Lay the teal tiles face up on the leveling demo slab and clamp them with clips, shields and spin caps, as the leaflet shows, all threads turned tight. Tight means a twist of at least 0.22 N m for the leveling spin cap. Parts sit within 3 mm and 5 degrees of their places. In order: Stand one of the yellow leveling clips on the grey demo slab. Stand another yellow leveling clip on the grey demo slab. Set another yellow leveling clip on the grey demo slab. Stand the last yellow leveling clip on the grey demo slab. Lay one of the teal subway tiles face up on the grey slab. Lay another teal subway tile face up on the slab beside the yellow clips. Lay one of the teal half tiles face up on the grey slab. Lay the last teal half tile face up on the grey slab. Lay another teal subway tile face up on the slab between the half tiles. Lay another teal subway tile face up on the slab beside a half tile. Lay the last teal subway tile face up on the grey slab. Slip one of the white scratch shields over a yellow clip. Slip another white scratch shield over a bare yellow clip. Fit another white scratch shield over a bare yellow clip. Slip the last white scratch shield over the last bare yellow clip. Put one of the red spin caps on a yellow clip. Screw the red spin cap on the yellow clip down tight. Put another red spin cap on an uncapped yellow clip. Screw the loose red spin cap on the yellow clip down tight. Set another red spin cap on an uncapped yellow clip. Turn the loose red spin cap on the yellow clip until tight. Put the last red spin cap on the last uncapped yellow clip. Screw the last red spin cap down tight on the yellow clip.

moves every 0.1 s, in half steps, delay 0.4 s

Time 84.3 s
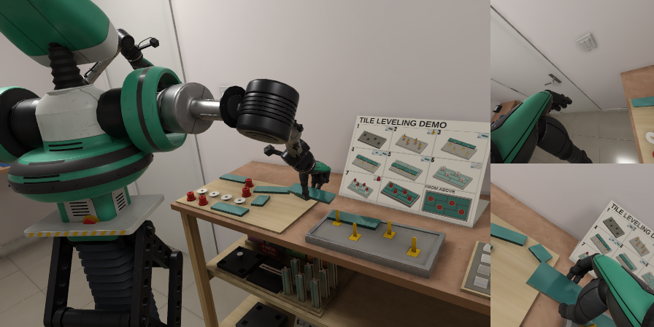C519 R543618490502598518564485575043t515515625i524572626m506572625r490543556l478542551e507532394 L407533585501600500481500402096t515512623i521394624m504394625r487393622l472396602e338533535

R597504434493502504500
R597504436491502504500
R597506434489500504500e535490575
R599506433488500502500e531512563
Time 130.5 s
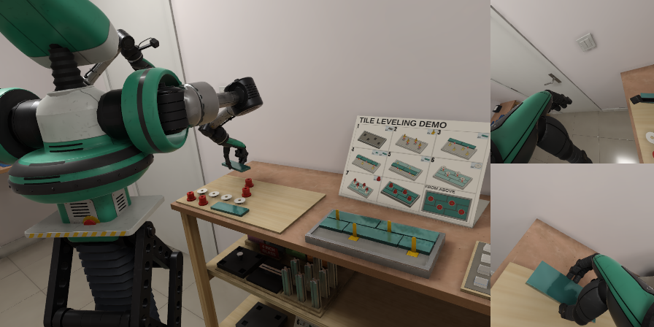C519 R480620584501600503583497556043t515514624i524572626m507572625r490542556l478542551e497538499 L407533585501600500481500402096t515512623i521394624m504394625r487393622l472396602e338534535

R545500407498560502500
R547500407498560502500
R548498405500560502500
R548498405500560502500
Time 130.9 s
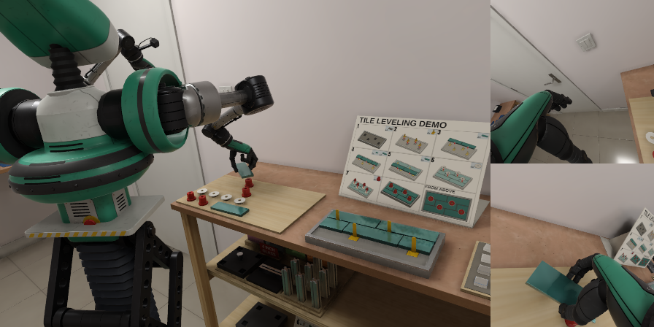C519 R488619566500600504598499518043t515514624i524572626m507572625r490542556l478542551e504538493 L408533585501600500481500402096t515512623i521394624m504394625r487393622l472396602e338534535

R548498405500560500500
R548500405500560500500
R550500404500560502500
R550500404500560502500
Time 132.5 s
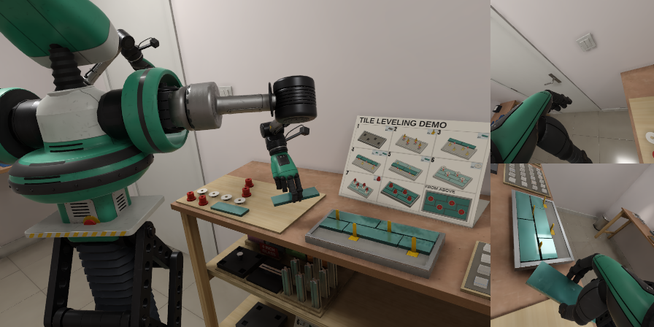C519 R527619489507600505508505400043t515514624i524572626m507572625r490542556l478542551e525536437 L408533585501600500481500402096t515512623i521394624m504394625r487393622l472396602e338534535

R551506408502556498500
R544518424502546498500
R532532445500534500500
R517542472500518502500
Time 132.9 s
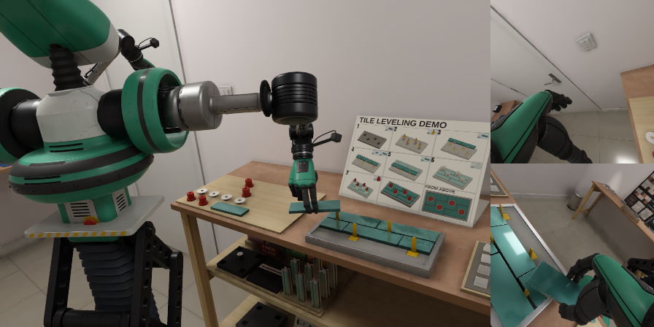C519 R538620469510599503467506406043t515514624i524572626m507572625r490542556l478542551e522533422 L408533585500600500481500402096t515512623i521394624m504394625r487393622l472396602e338534535

R506542489
R502526500
hold
hold
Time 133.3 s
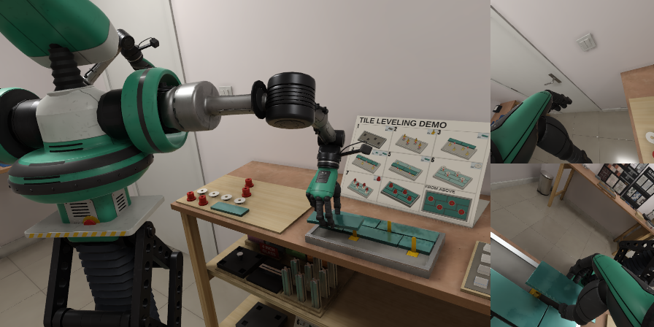C519 R547624453511599500438507422043t515515624i524572626m507572625r490542556l478542551e520532414 L408533585501600500481500402096t515512623i521394624m504394625r487393622l472396602e338534535

R498498498
hold
R501500504502500502500
R504502507
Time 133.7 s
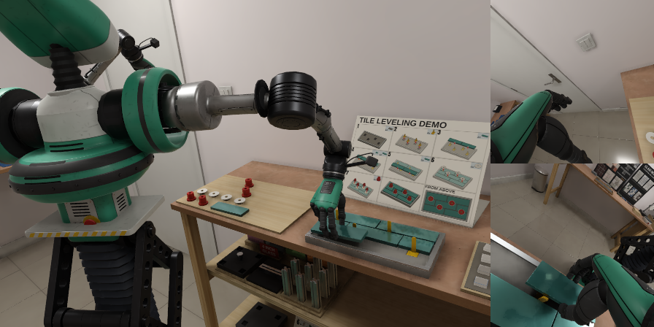C519 R548630451511599500435507424043t515514624i524572626m507572625r490542556l478542551e521533417 L408533585500600500481500402096t515512623i521394624m504394625r487393622l472396602e338534535

R503504505
R500504502
R500508500
R500512500
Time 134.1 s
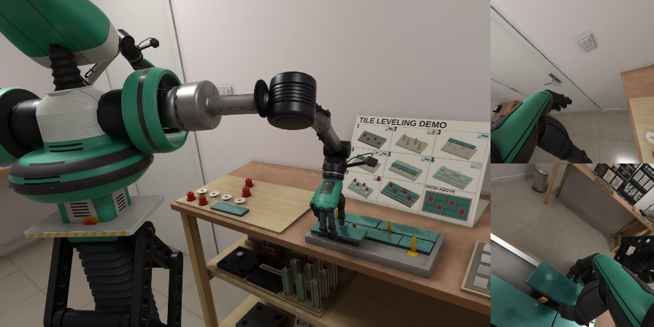C519 R548630451510599501435507424043t515515624i524572626m507572625r490542556l478542551e521533417 L408533585500600500481500402096t515512623i521394624m504394625r487393622l472396602e338534535

R498510500
R496506503
R495502503
R496500501t503517498i498490498m500494499r500501500
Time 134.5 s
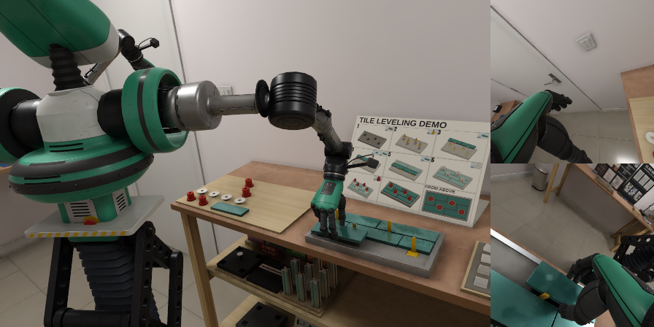C519 R549631452510599501435507424043t515514624i524572626m507572625r490542556l478542551e521533418 L408533585500600500481500402096t515512623i521394624m504394625r487393622l472396602e338534535

Rt501506500i499497500m500498500
Rt500499500i500501500m500501500r500499500
Rt500499500i500502500m500502500r500499500
Rt500499500i500502500m500503500
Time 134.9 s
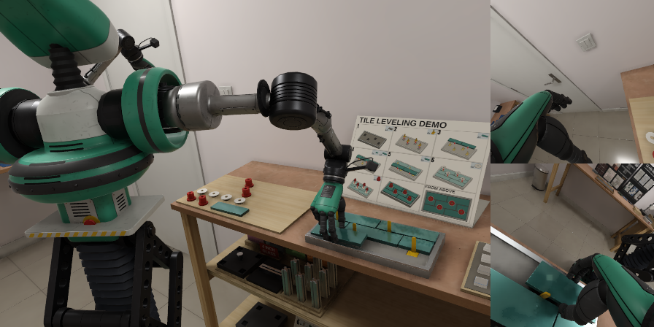C519 R548633452510599501435507424043t515514624i524572626m507572625r490542556l478542551e522533419 L408533585500600500481500402096t515512623i521394624m504394625r487393622l472396602e338534535

Rt500499500i500503500m500503500
Rt500496500i500507500m500508501r500500501l500499501
Rt500499500i500509500m500509501r500498503
Rt500501500i500509500m499509501r500499506l501498505
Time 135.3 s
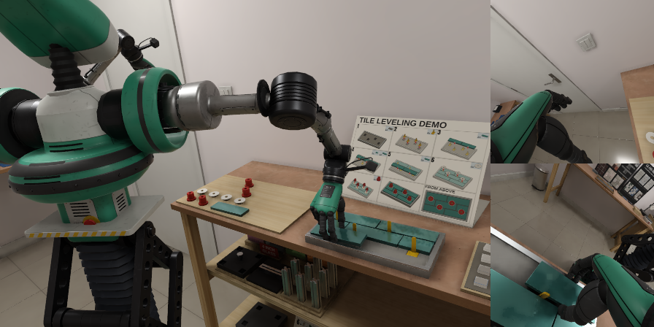C519 R548633452510599501435507424046t515512624i524573626m507573625r490542556l478542551e522533419 L408533585500600500481500402096t515512623i521394624m504394625r487393622l472396602e338534535

Ri500503500m499508501r500499504l501499503
Rr500500503l501499506
Ri500498500m501500500r500500502
Rm501497500r500500502l500499504
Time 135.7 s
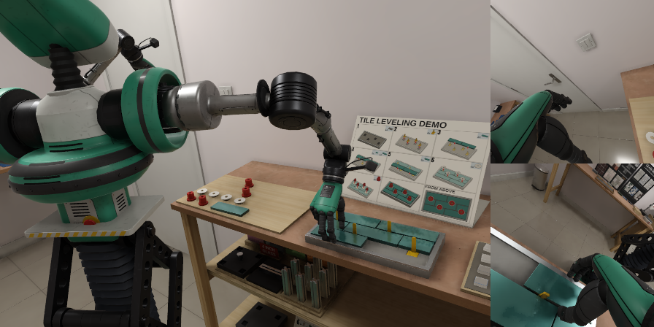C519 R548633452510599501435507424054t515510624i524579626m507578625r490541557l478541552e522533419 L407533585500600500481500402096t515512623i521394624m504394625r487393622l472396602e338534535

Rr500500502l500500502
Rm500498500r500500502l500500501
R500496500r500500502
R500472498r500500502
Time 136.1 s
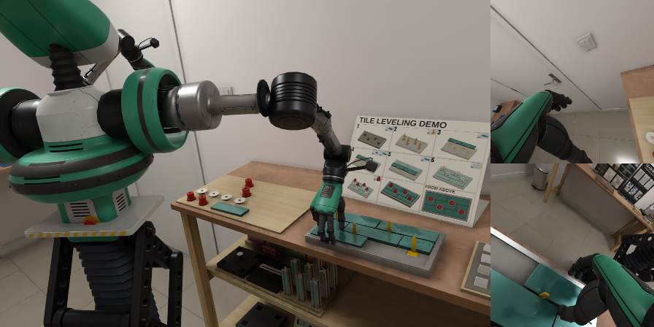C519 R548633452510599501435507424057t515512624i524582626m506585626r490540562l479540557e522533419 L408533585500600500481500402096t515512623i521394624m504394625r487393622l472396602e338534535

R500446500t500499500i500501500m500501500e489496467
R495428503e487496464
R486428513e488496470
R460450535498500502500e496498493
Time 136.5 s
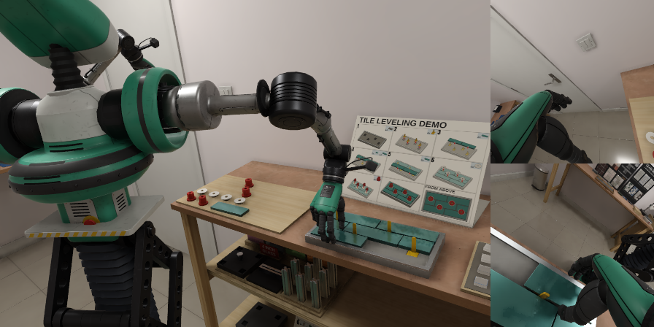C519 R548633452510599501435507424055t515512625i524582626m507582626r490540565l479539559e522533419 L408533585500600500481500402096t515512623i521394624m504394625r487393622l472396602e338534535

R434478560499498504500
R419494575
R415496576499498504500
R415496574499500504500
